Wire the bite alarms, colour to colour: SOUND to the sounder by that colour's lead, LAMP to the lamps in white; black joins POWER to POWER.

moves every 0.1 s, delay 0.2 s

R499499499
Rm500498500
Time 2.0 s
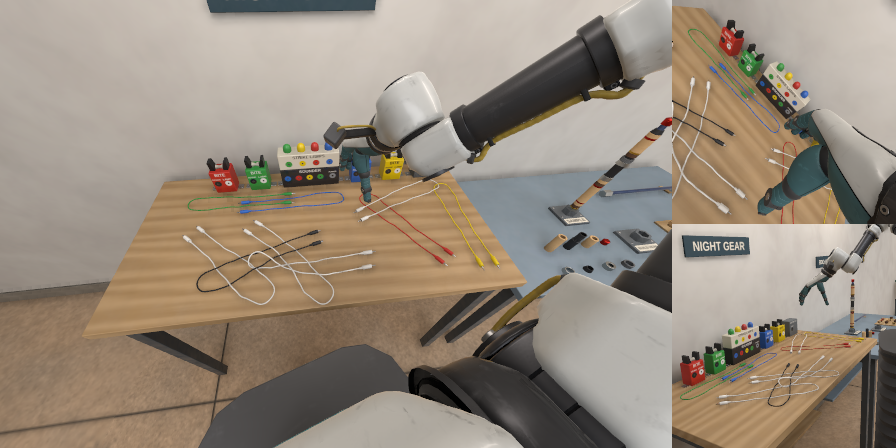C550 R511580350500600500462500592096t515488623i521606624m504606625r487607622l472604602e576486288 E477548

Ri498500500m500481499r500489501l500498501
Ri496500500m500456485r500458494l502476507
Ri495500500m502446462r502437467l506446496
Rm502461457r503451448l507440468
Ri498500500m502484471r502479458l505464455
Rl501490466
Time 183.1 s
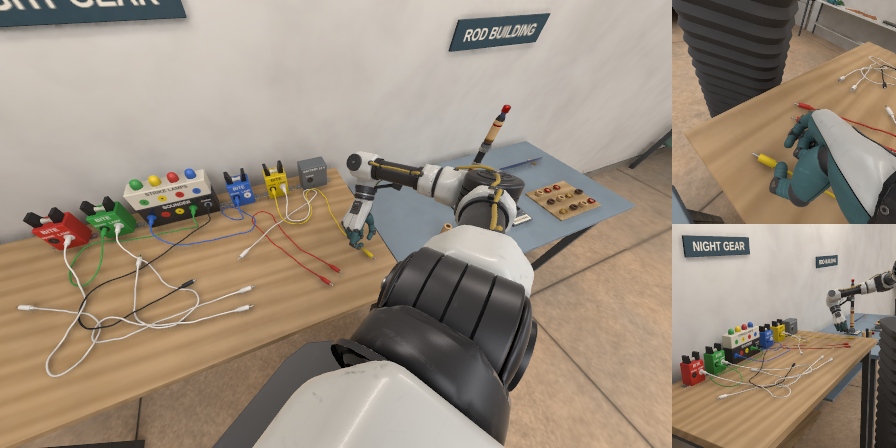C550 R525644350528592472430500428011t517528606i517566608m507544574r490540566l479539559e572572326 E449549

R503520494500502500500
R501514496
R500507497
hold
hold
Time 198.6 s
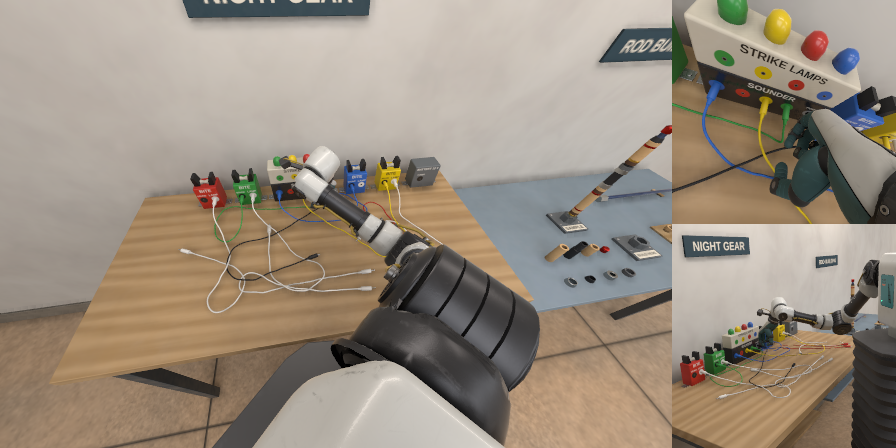C550 R484637387486597481507520598012t517528606i517566608m506544574r490540566l479539560e545607316 E449549

R506501482492463498500
R508500481492463499500
R509500480492463499500
R511500480492463500500
R512500480492463502500
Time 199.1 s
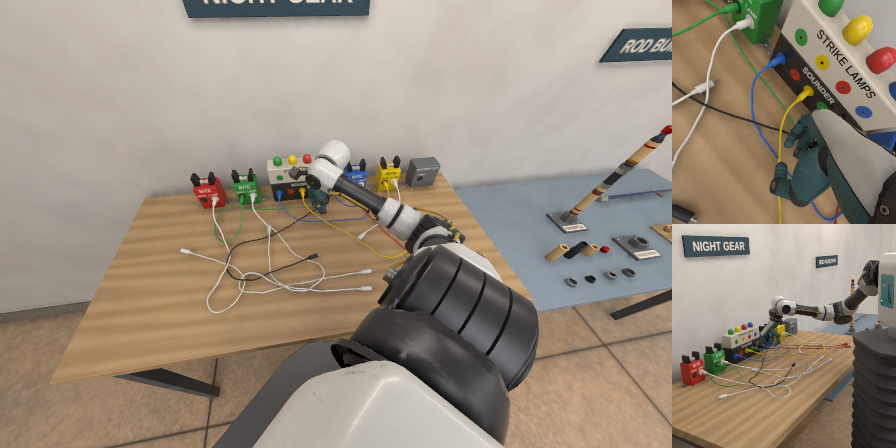C550 R488637379508594466451533581012t517528606i517566608m506544574r490540566l479539560e555598321 E449549

R514500479492463504500
R515500479492463505500
R517499479492463506500
R518499478492463507500
R519498478492464508500
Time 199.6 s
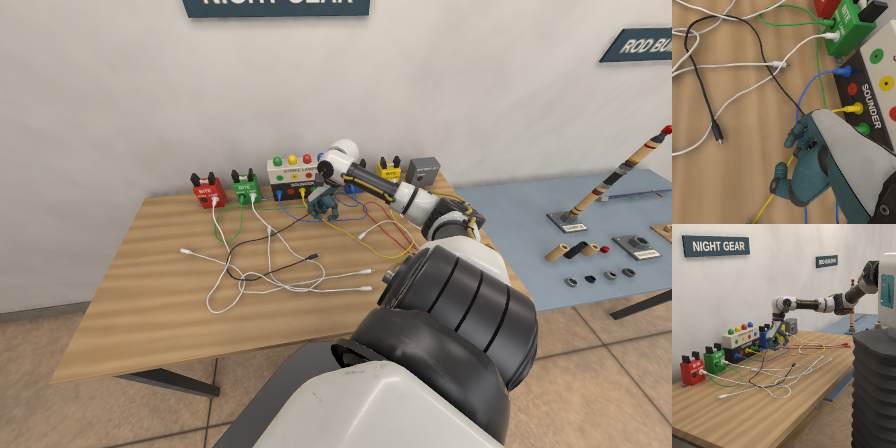C550 R495638369526590465414538533012t517528606i517566608m506544574r490540566l479539560e562588324 E449549

R519498478492464509500
R521498478492464510500
R522498478492463511500
R524497479492464511500
R524497478492464511500
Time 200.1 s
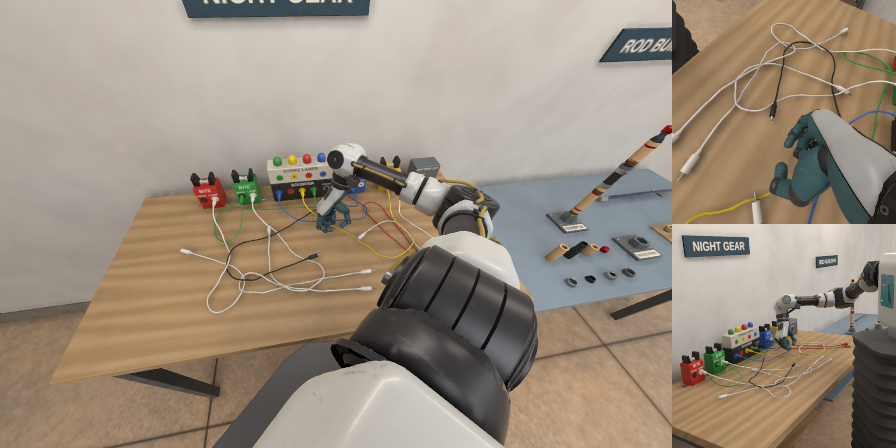C550 R504638359533590472407526473012t517528606i517566608m506544574r490540566l479539560e566581326 E449549

R524498479492467510500
R524499479492469508500
R520500482493477505500
R516501484495484502500
R509501490497492500500
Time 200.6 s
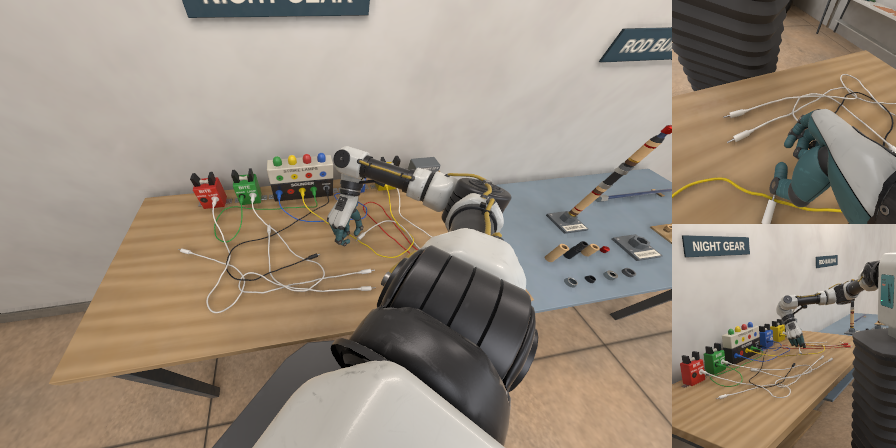C550 R515638350531593479434505425012t517528606i517566608m506544574r490540566l479539560e568577326 E449549

R504499495
hold
R500498499
hold
hold
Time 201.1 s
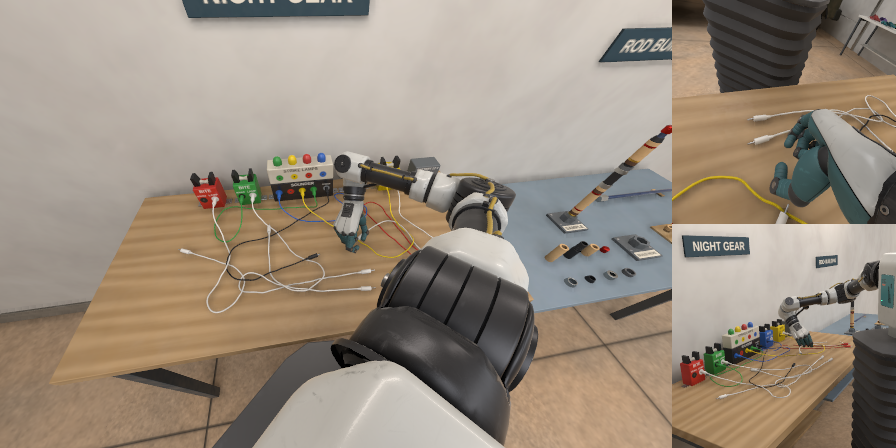C550 R520638346533592479446500416012t517528606i517566608m506544574r490540566l479539560e570576326 E449549

B498499498
B492496491
B483491481
B474486471
B468483463
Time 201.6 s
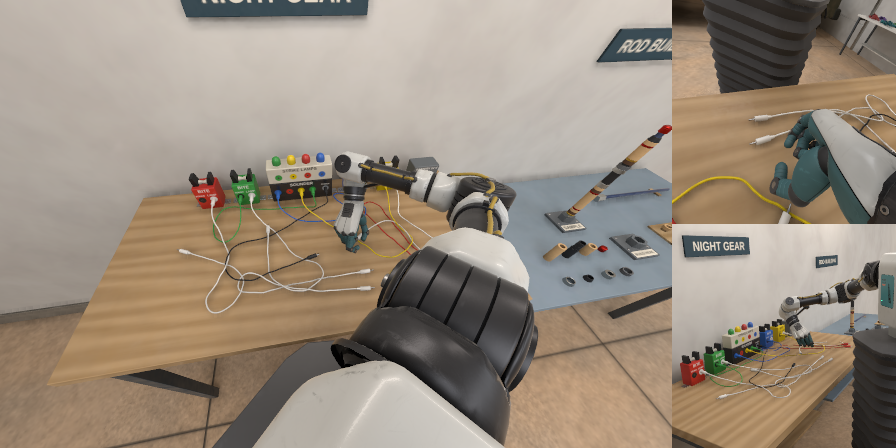C550 R521638346533592479446500416012t517528606i517566608m506544574r490540566l479539560e571576325 E449549

B464481459
B464481459
B465482461
B471485467
B480489477
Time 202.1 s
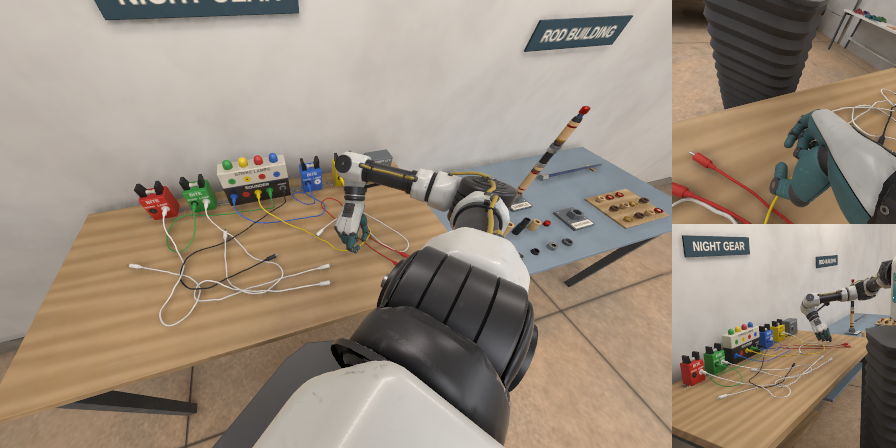C550 R520639346533592479446500416012t517528606i517566608m506544574r490540566l479539560e569576326 E449549

B490495488
hold
hold
hold
hold
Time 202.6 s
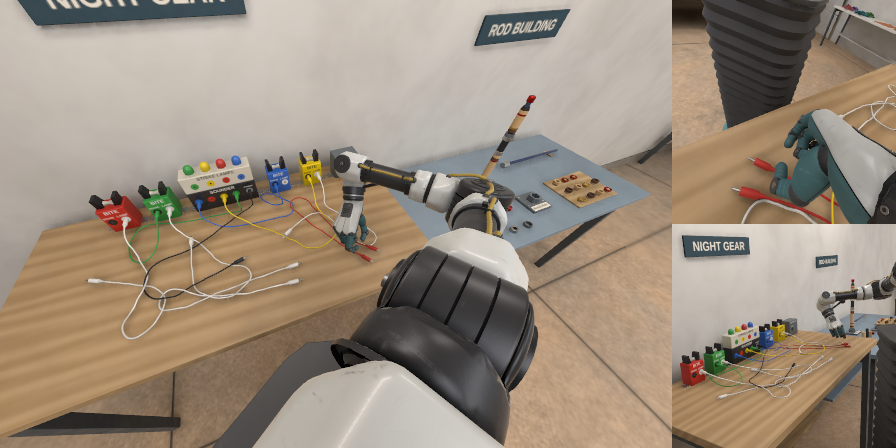C550 R519638346532592479446500416012t517528606i517566608m506544574r490540566l479539560e568577326 E449549

hold
hold
hold
hold
R499499499
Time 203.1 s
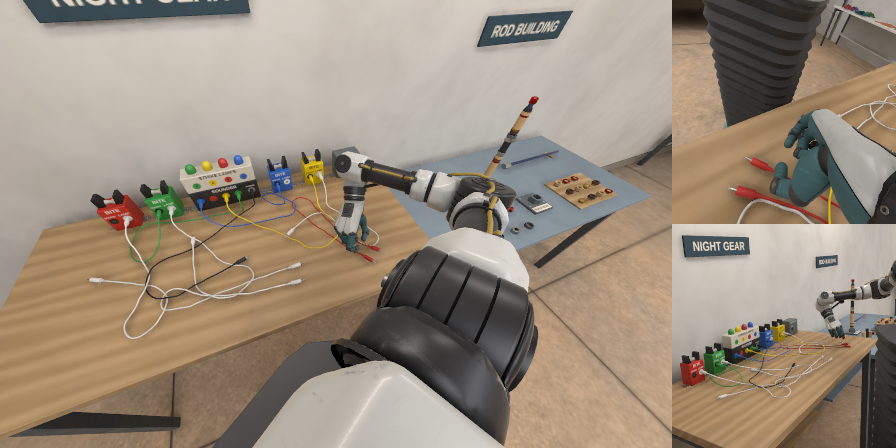C550 R520639346533592479446500416012t517528606i517566608m506544574r490540566l479539560e569576326 E449549

R503503497
R507509495500501500500
R512516493500503500500
R514521492500505500500
R513525492
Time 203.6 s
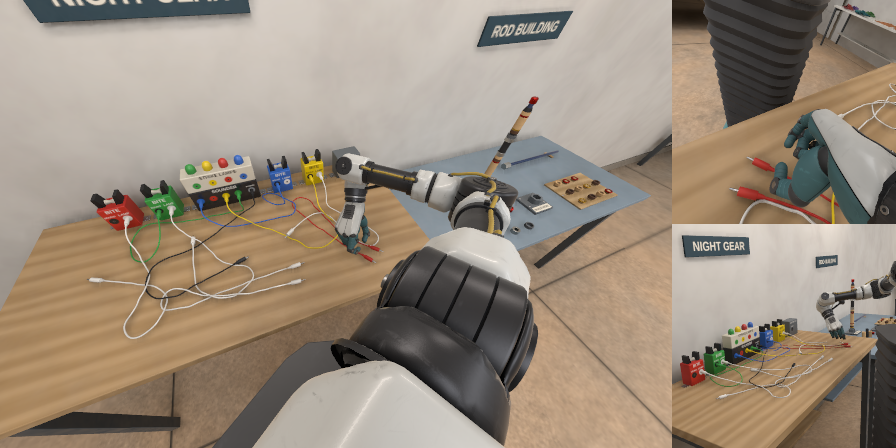C550 R521640345533592479446500416012t517528606i517566608m506544574r490540566l479539560e571575325 E449549

R510525492500503500500
R505521494
R503514496
R501507498
hold
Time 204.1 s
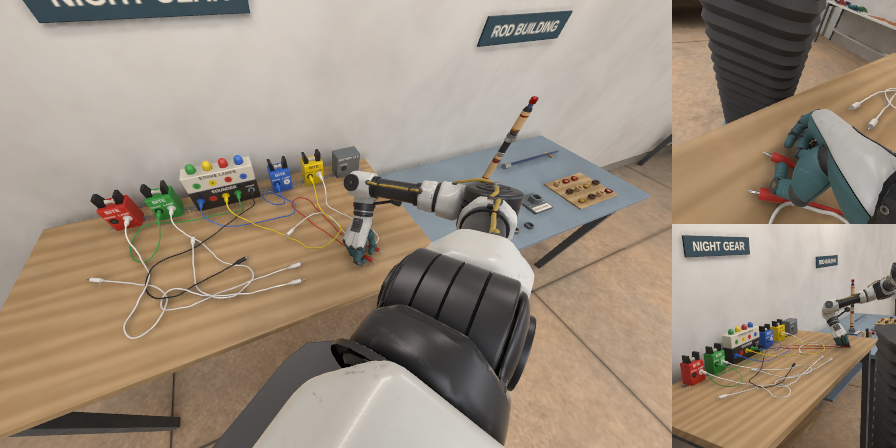C550 R527652342531592477441500419012t517528606i517566608m506544574r490540566l479539560e573577322 E449549

hold
Rt500504500i500495500
hold
Ri501495500
Rt500502500i501495500
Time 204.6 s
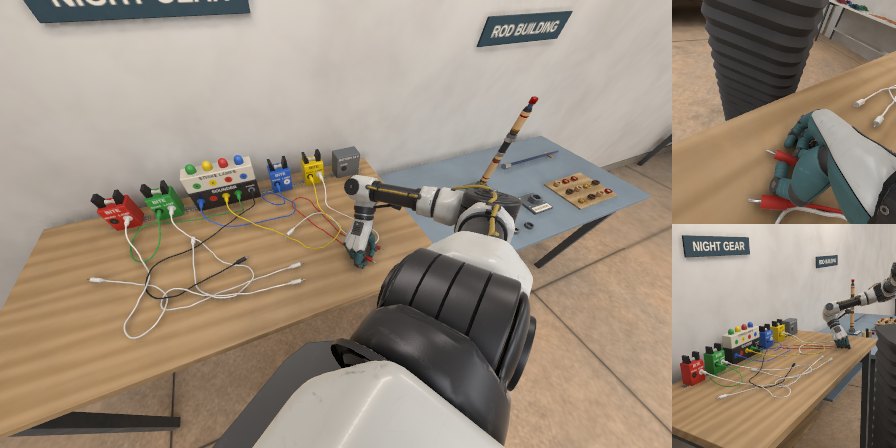C550 R527654342531592477441500419010t517529606i517565608m506544574r490540566l479539560e573580322 E449549

Rt500502500i501495500
R499499499t500502500i500495500
Rt500500501i500498500
Rt500502499i500497498m500500499r500500499l500500499
Rt500507496i501493496m500500497r500500497l500500497
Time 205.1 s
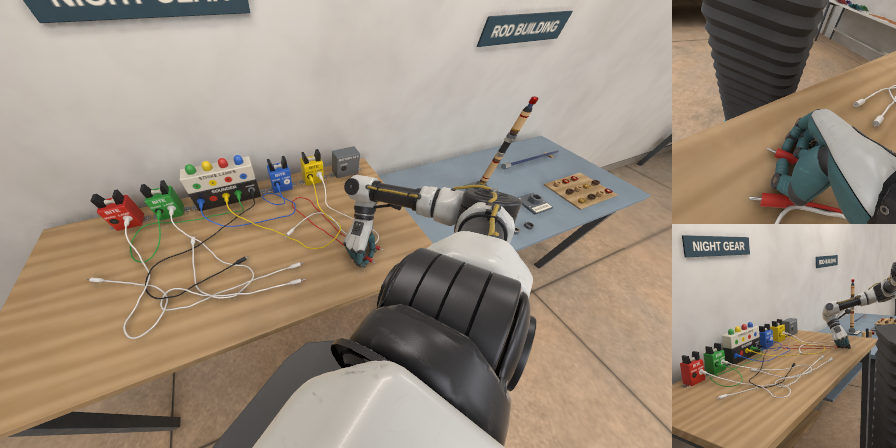C550 R527654342531592477441500419003t518533606i519558608m506544574r490540566l479539560e573580322 E449549

Rt501511494i502490494
Rt501508496i502492496m500500497r500500497l501500497
Rt500505498i501494498m500500497r500500497
Rt500504499i500496499m500500497l501501498
Rm500500497r500500497l500500498
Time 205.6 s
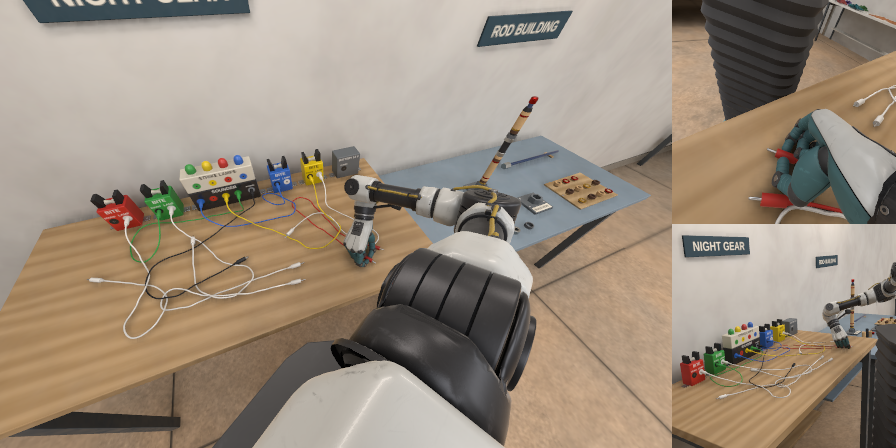C550 R527654342531592477441500419000t518535605i519556607m506544571r491540563l479539556e573580321 E449549

Rt500505498i501494497m500500497l500500498
Rt500507497i501493496m500500497r500500497l500500498
R497494499500500499500t501509496i502491495m500500497r499501498l500501498
R492486498t501507496i502493496m500500497
R482473496499501498500t501504498i501496498m500501498r500501499l500501499
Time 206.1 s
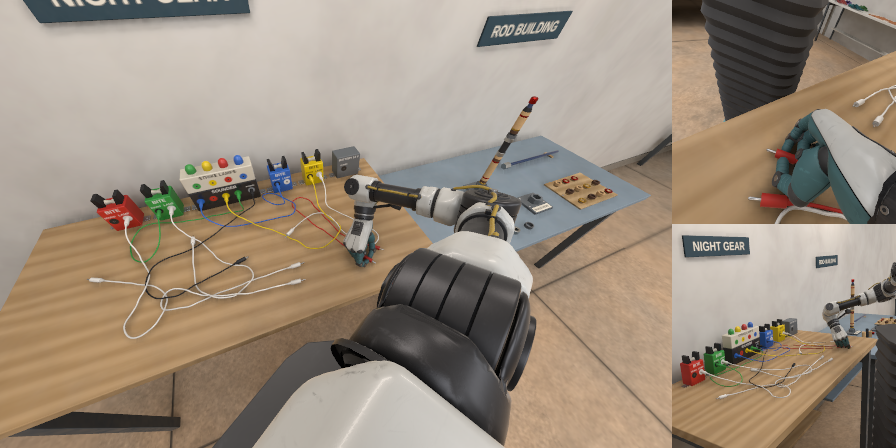C550 R527654342531592477441500419001t518535606i519556608m506544566r491540559l479540553e573580322 E449549

R469463493498503498500r500501499l500501499
R457458490499506498500
R449458487500509499500r500501499l500501499
R446462486501512500500t501505497i501494497r500502499
R443465484501515501500t501507497i501493497
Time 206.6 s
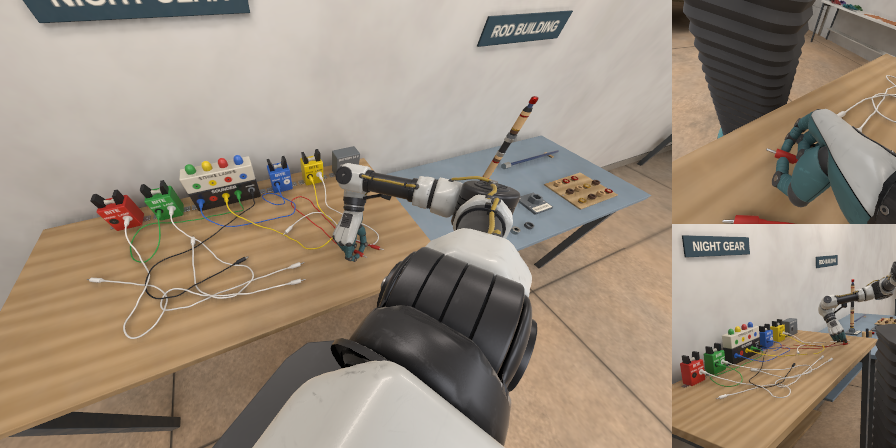C550 R516642340533591474438500421001t518535606i519557608m506545563r490541557l478541551e571576324 E449549

R441469483501516501500t501508496i501492496
R440471482500516502500t501509495i502491495
R442474483500514502500t501510495i502490495
R447477485500512502500t501511495i501490494
R457481487500509501500t501507496i499493496
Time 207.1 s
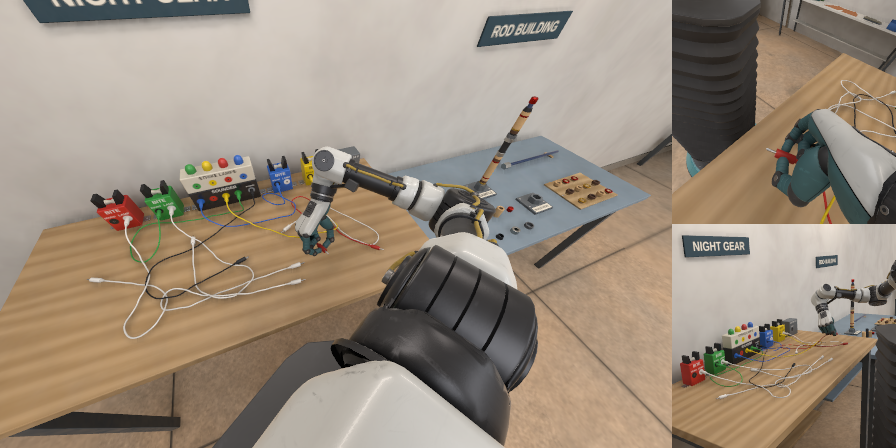C550 R490626333526592469422501437001t518535606i519556608m506545563r490543556l478542551e562586325 E449549

R469486491t501504498i500496498
R481491494501502500500
hold
hold
hold
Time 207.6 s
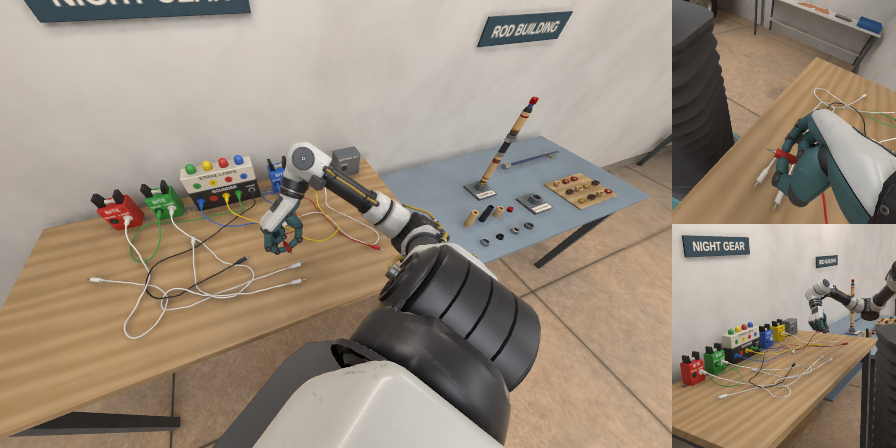C550 R471618328520592466415500448001t518534606i519556608m506545563r490543556l478542551e546600323 E449549

hold
hold
B501502500
B505508498
B511516497
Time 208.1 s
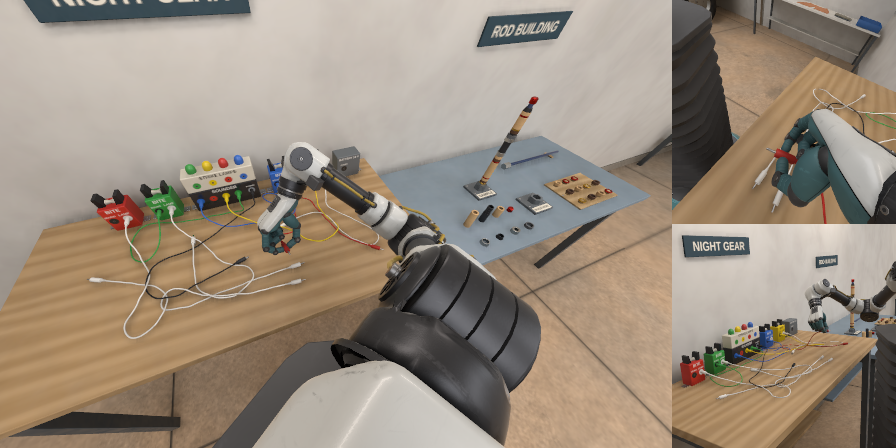C550 R470618327520592467415500448001t518534606i519556608m506545563r490543556l478542551e545601323 E449549

B518525495
R494499498500500499500 B524533494
R495499499 B529541492
B533546491
B536551490
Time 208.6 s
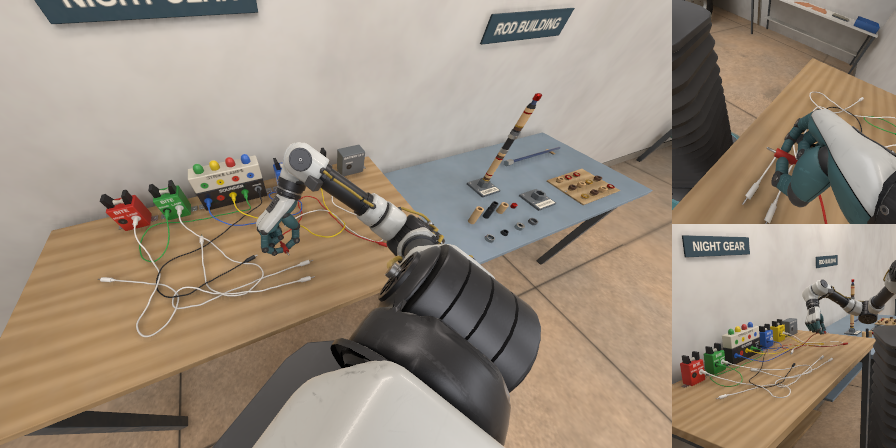C550 R469618327520592467415500448001t518534606i519556608m506545563r490543556l478542551e543602322 E449549

B539555490
B541557489
B542558489
B541557489
B540556489
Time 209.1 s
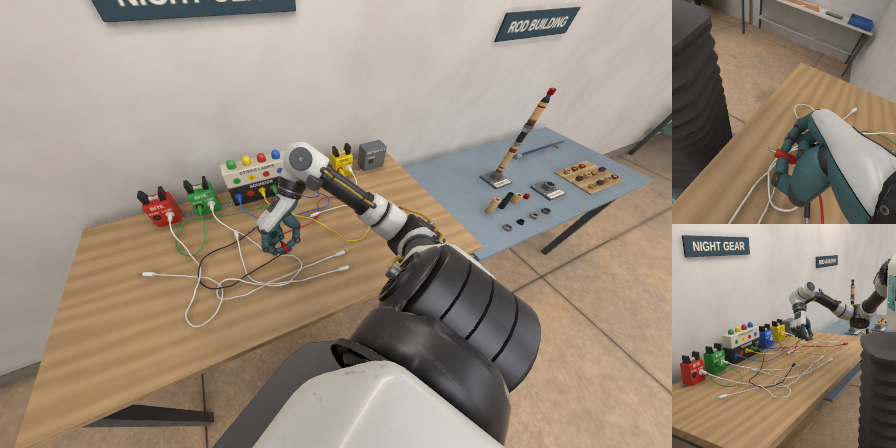C550 R470618327520592467415500448001t518534606i519556608m506545563r490543556l478542551e544601323 E449549

B537552490
B534548491
B529542492
B525535493
B520528494
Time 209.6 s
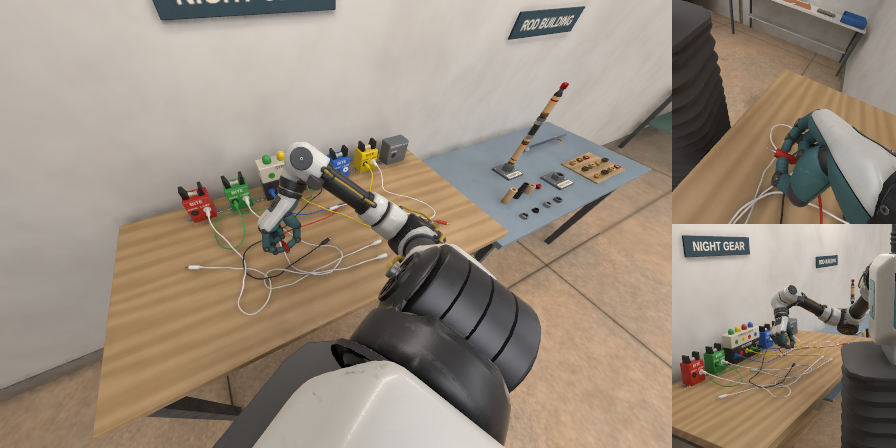C550 R471618328521592467415500448001t518534606i519556608m506545563r490543556l478542551e546601323 E449549

B514520496
B508511498
hold
hold
hold
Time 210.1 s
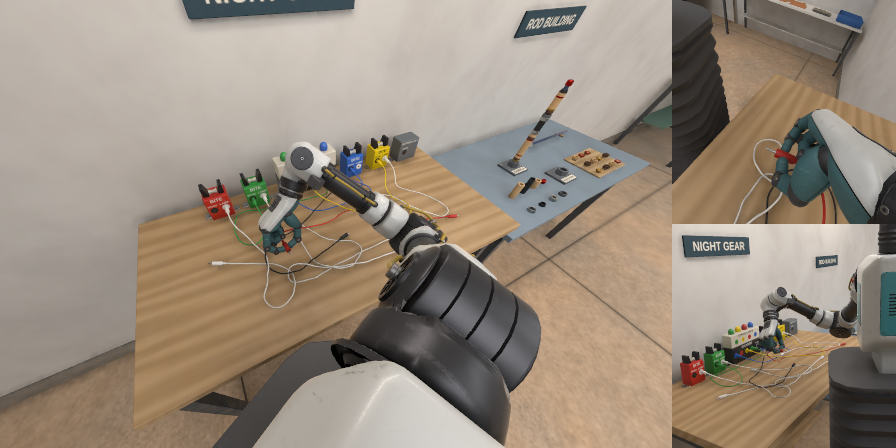C550 R472618328521592467415500448001t518534606i519556608m506545563r490543556l478542551e548600323 E449549

hold
hold
R498498498
hold
hold
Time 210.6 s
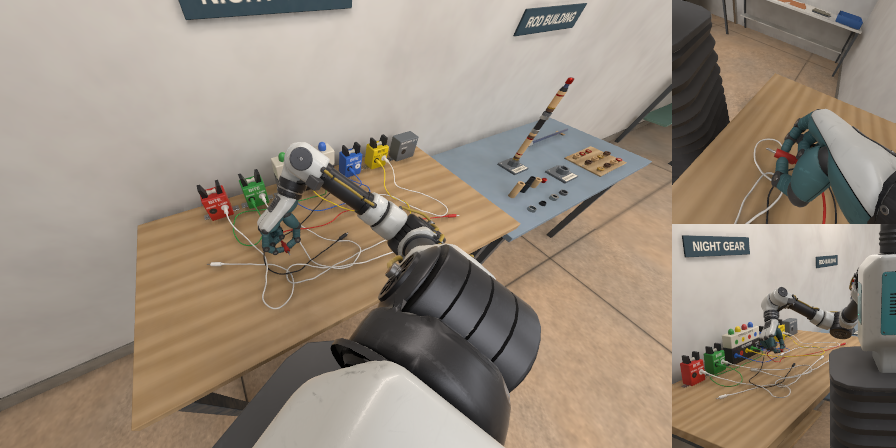C550 R470618327520592467415500448001t518534606i519556608m506545563r490543556l478542551e545601323 E449549

R501502507502505499500
R501504515503512498500
R499506523505522495500
R497507527506529492500
R495508528506534491500t500505497
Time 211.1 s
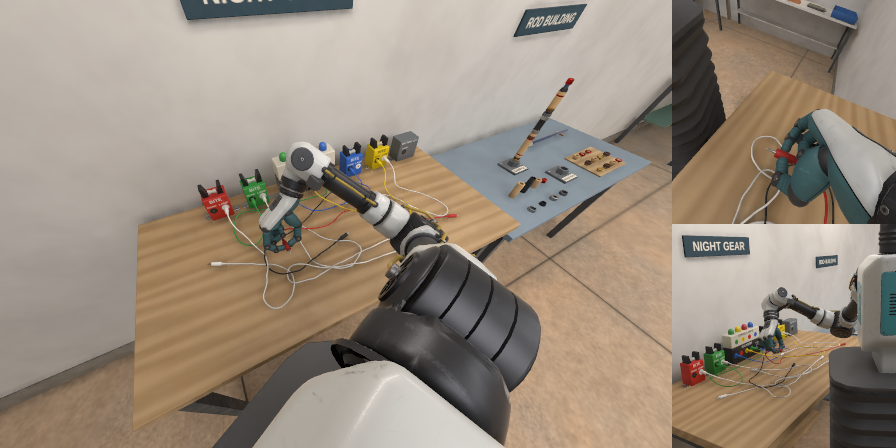C550 R471619330519592467411502453001t518534606i519556608m506545563r490543556l478542551e547600323 E449549

R495508528506536491500t500506497i500494497
R495508527506537492500t501508496i501493496
R496507526505537492500t501509495i502492495
R497507526504537494500t501510495i502491495
R498506525504537495500t501511494i501490494
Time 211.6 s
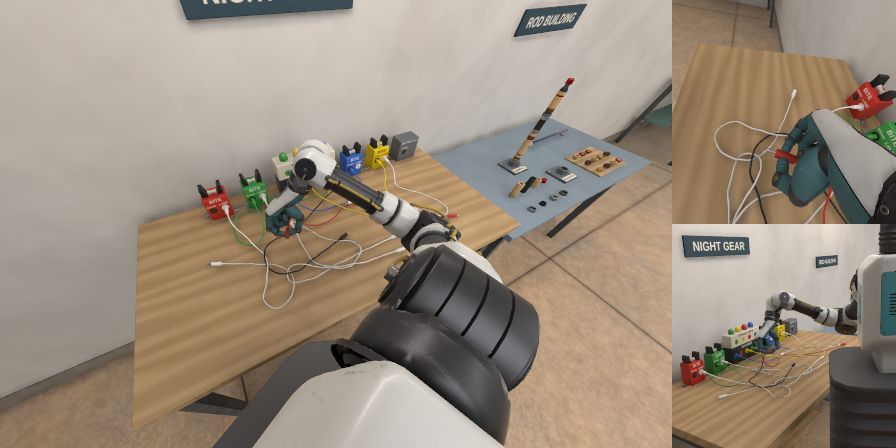C550 R469623344514593466402517506001t518535606i519556608m506545563r490543556l478542551e552598322 E449549

R499506525504537497500
R500505525504538498500i502489494
R502505525503538499500
R503504524503538500500
R504504524502538501500
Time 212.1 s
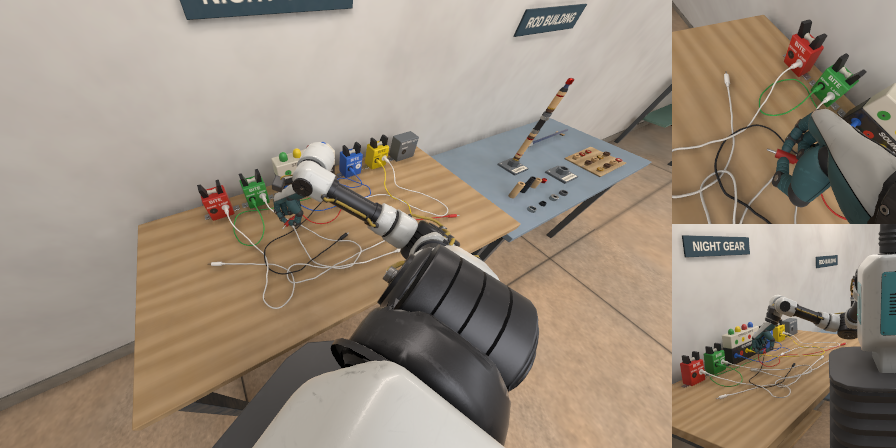C550 R468627357500594467425522563000t518535606i519556607m506545563r490543556l478542551e552603318 E449549

R505505524502538502500
R507505524502538503500
R507505523502538504500
R508506522502538504500
R508507521502537504500
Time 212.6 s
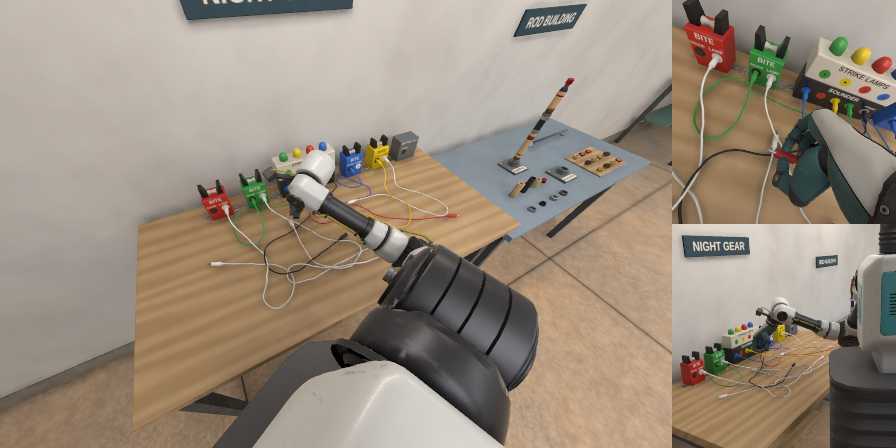C550 R469629369479595476476519595000t518535606i519556607m506545563r490543556l478542551e547610313 E449549

R508507521503537504500
R508508521503538505500
R507509521503538505500
R505510522503538504500
R502511524503537503500
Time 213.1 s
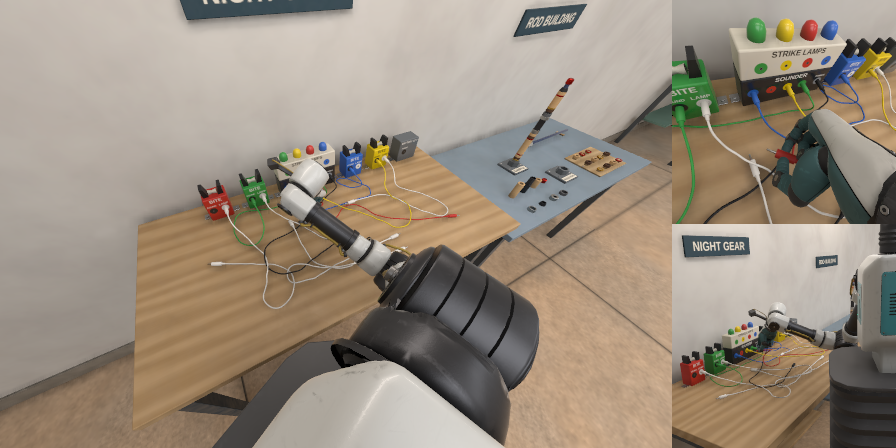C550 R473633381463593498535516592000t518535606i519556607m506545563r490543556l478542551e536617307 E449549

R500512527503536501500
R497515532503532499500
R494515534502525498500
R493513528501515498500
R495509520501507498500
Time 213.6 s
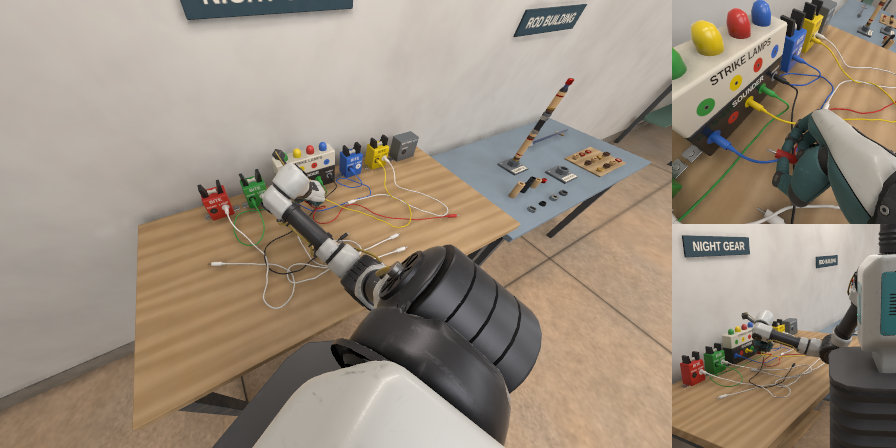C550 R475639395466591524581515557000t518535606i519556607m506545563r490543556l478542551e517617307 E449549

R498504509
R499500503t501508496i501492496
Rt501505498i501495498
R500498499
Ri501494497
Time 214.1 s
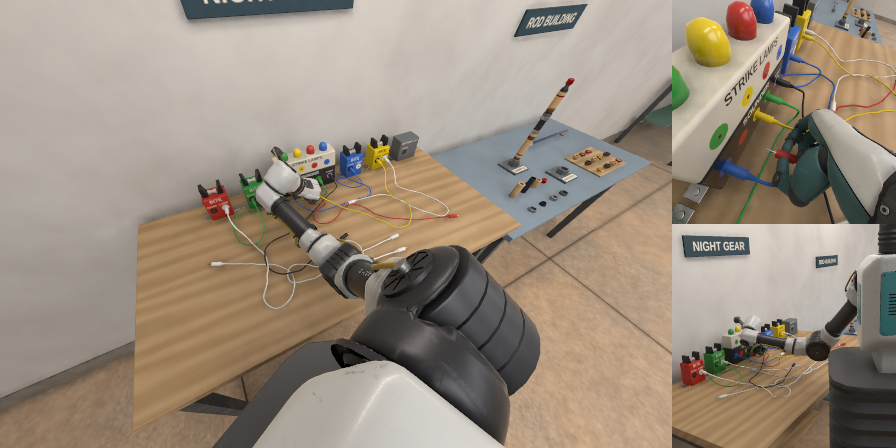C550 R473644404472591530588512546001t518535606i519556607m506545563r490543556l478542551e507613311 E449549

hold
hold
R501498499
hold
hold
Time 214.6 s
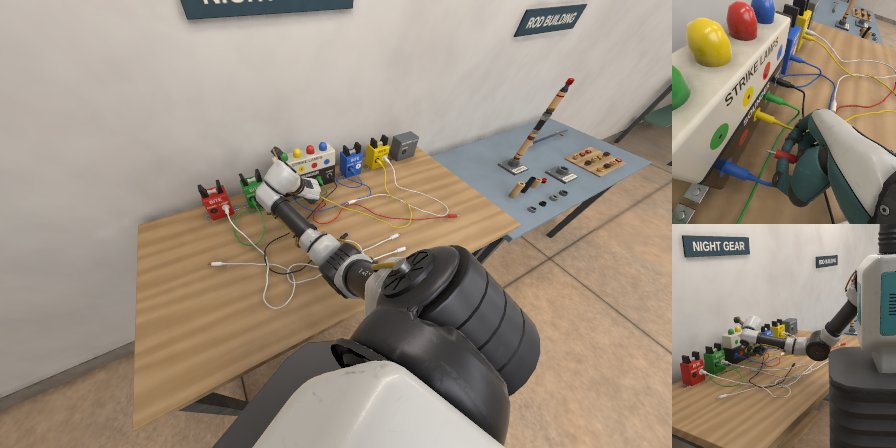C550 R473644404472591530588512546001t518534606i519556608m506545563r490543556l478542551e507613311 E449549

hold
hold
R498497505501502500500
R495497512502504501500
R492497517502504501500
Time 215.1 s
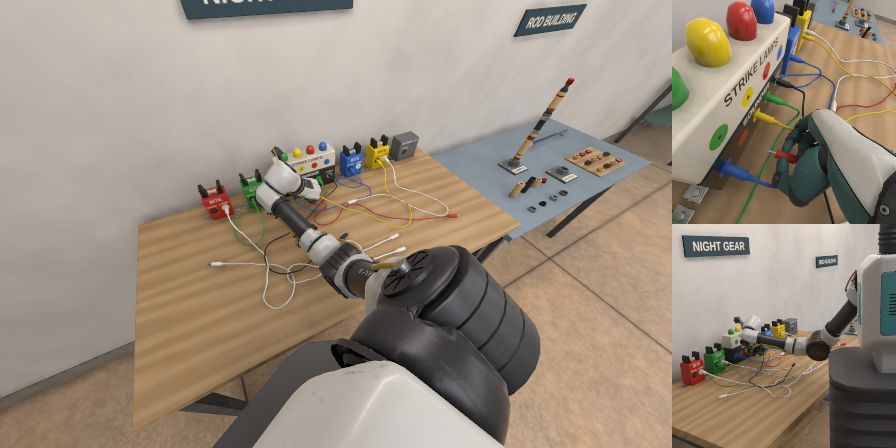C550 R473644404472591530588512546001t518534606i519556608m506545563r490543556l478542551e507613311 E449549

R492499517501503501500
R493498513
R496498508
R497498505
R497498504
